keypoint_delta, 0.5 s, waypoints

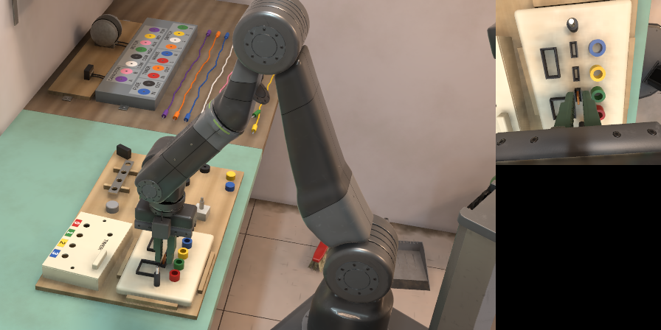R -77 1052 1221, 0 100 0, 99 0 -17, 12. Base. Camera 1107, 5 56 83, 100 -8 0

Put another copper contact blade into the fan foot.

R500476506495501500504501498 B500500500
